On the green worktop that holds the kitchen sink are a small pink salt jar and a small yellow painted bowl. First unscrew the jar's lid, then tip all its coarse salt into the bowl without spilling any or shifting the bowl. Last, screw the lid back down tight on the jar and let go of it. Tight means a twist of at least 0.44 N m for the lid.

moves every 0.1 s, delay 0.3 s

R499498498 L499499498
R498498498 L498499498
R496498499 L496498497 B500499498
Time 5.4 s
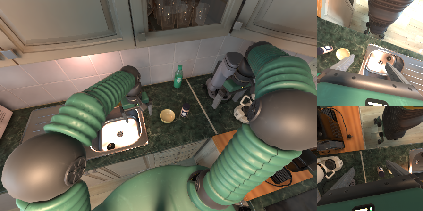C554 R582628347500600500406500465110e550544276 L476643335500600500407500465110e460552261

R493499499500499500500 L494498496500499500500 B500497496
R491499499 L492498495 B501495495
R489499500500498500500 L490499495500498500500 B501494493
R486499501500498500500 L487499494500498500500 B501493491
R483498501500498500500 L483499492500498500500 B501492490
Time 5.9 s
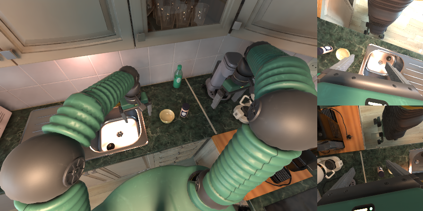C554 R581628347500600500407500464110e550544276 L475643334500600500407500464110e460552261

R480498500500498500500 L481498491500498500500 B501490489
R478498499500497500500 L479498490500497500500 B501489487
R476498499501497500500 L478499489500497500500 B501488486
R475499500501497500500 L477498488500497500500 B501487485
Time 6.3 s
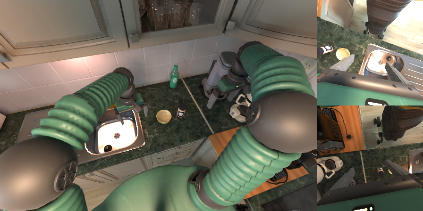C554 R575628347500600500408500462110e549543275 L469643332500600500408500462110e458550258

R472499500500496501500 L474499486500496500500 B501486483
R471498499500496501500 L473498486500496500500 B501486482
R469498499500496500500 L472499485500496501500 B501486482
R468498498500496500500 L472498484500496501500 B501485481
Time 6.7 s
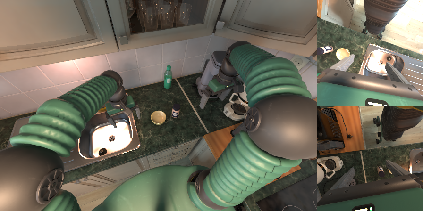C554 R565628348500600500409501458110e548543273 L461643328500600500409500458110e456548255

R467498497500496500500 L470498483500496500500 B502484481
R467499497500496501500 L470499482500496500500 B502483481
R467499498500496501500 L471499482500496500500 B501483480
R467499497500496500500 L472499482500496500500 B501484480
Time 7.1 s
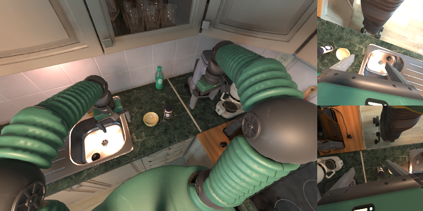C554 R553628348500600500412500453110e546543271 L449643323500600500412500453110e453546249

R467498495500496500500 L473498481500496501500 B502484480
R467498495500496501500 L472498480499496501500 B502484480
R468498495500496501500 L472499481499496500500 B501484481
R470499495500496500500 L474499482500496500500 B501485482
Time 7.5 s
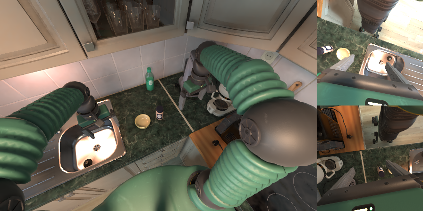C554 R539628347500600500415500448110e544542270 L437643315501600500415501448110e450544244

R471499495500496500500 L476499481500496500500 B501485482
R472498494500496500500 L477498482500496500500 B502486483
R473498494500496501500 L479499482500496500500 B502487484
R476499495500497501500 L480499484500497501500 B501488485
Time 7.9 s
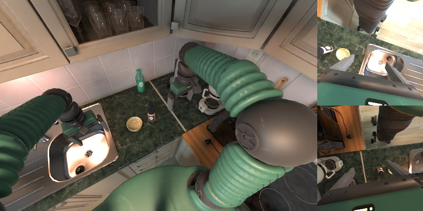C554 R525628345500600500418500443110e542542271 L426643308500600500418500443110e449543240

R478499495500497500500 L481499485500497501500 B501489486
R480499494 L484498485500498500500 B501490488
R482499494501498500500 L486498487500498500500 B501491489
R485498495501498501500 L488499489499498500500 B500492491
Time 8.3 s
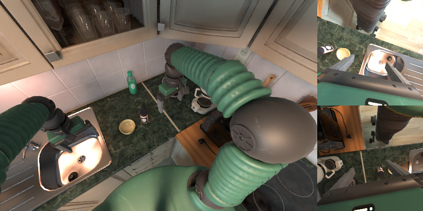C554 R514628344500600500421500439110e540543272 L416643301500600500421500438110e448543236

R488498496500498501500 L490499490499498500500 B500494493
R490498497 L492499492 B501495494
R492499497500499500500 L494499494 B501496495
R495499498 L496499496500499500500
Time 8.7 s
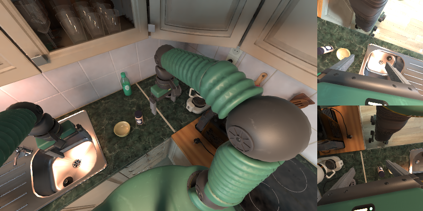C554 R507628342500600500423500436110e539543272 L410643296500600500423500436110e447542235

hold
hold
hold
hold
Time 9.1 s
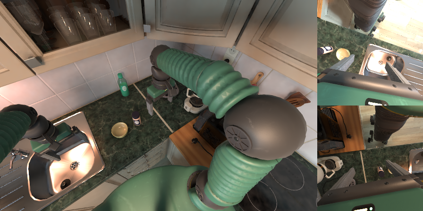C554 R503628341500600500424500435110e538543273 L408643294500600500424500435110e446542234

hold
hold
R499501499499502502500 L503499501500503500500
R496505497498504504500 L505500505500507500500
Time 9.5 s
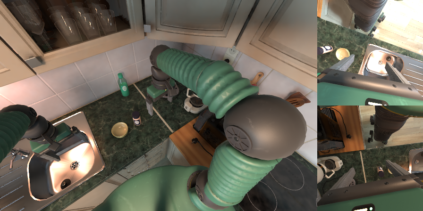C554 R503628341500600500424500435110e539543273 L408643294500600500424500434110e447542235

R490514496495510509500 L512503515500517500500
R484523495490516514500 L519506525500528500500
R480529495486522517500 L526508534500536500500
R478532495483526519497 L530510540500540500496
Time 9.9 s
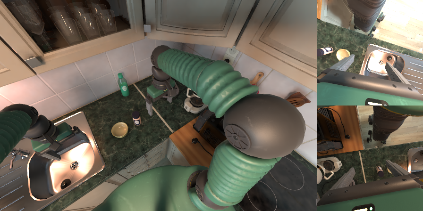C554 R503629341497600499422497437110e539543274 L409643295501600499421500438110e447543235

R478531496481529519500 L533512543501542500500
R479530497480531518500 L533513543501543500496
R481528499479531516500 L533513543501542500500
R482527501478531515497 L533513543501542500497
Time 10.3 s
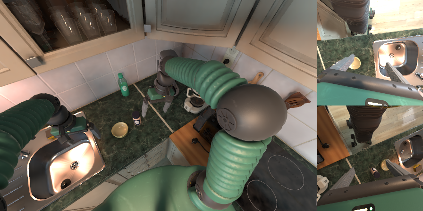C554 R494641339473595485411469465107e539545282 L418647309500600499402500482106e447545245

R482527504477531514500 L533514543501542500500
R483528507476530513500 L532515543501542500497
R485528510476530513500 L531515542501542500500
R486528513477530513497 L530516541501543499496
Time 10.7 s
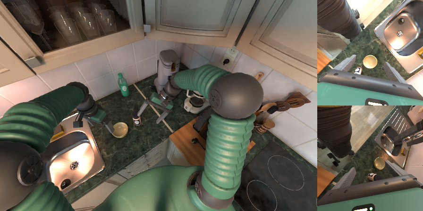C554 R486654339444579476417446518104e540551295 L432653327500600499409500542099e446550258

R487529517477530513500 L529517539501544499500
R488531520477530513500 L527517537501544500497
R490533522478529514500 L525517535501545500500
R492535524480528514500 L522517531501546500497
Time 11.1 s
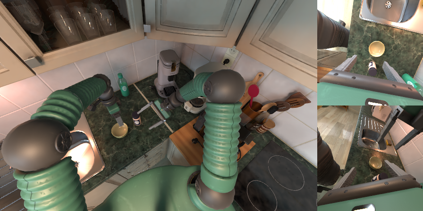C554 R479666343421559482446449567101e544562310 L445660345500600499451501587092e446560273

R493536525481527514500 L519518526501546500500
R495536523483526514500 L515517521501545500500
R496533520486523514500 L509515514501540499500
R496529516489519513500 L505512508501534499497
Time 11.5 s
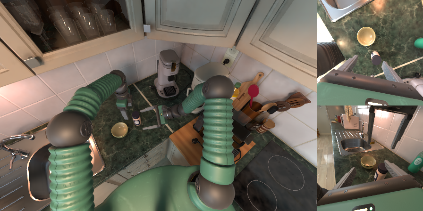C554 R475680352408539501488469594101e551581325 L456668360500600499515501599086e447575286

R496522510492515511500 L502508503501526500500
R497515506495510508500 L500505500501519500500
R498508503497506505500 L499502499501511500500
R498503500 L500500498501505500500
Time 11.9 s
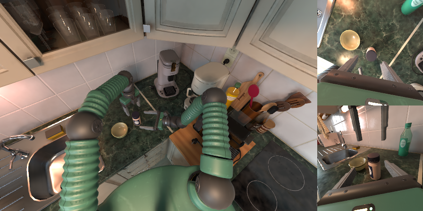C555 R473695361406524524523492597101e557604332 L460675367500600499567501574083e447586292

L500499498
R500498499500501500500
R500498499
L499499498
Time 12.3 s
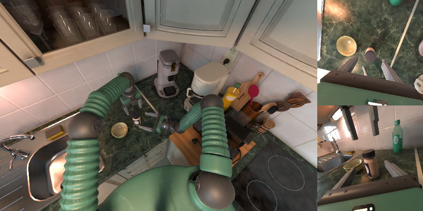C555 R472700363407517532532500595101e559614333 L461677367499600500580501560083e447587293

hold
hold
hold
hold
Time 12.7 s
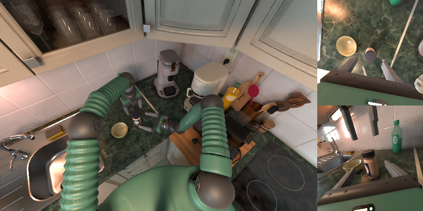C554 R472700363407517533533500594101e559614333 L461677367499600500580500560083e447587293

hold
R499497498 L499497497
R499497497
L499497497
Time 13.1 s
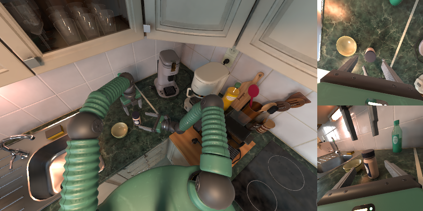C554 R472700363407517533533500594101e559614333 L461677367499600500580500560083e447587293

hold
hold
R493500501500500500495 L499505499500500499497
R486503504500500500484 L500512499500500499490
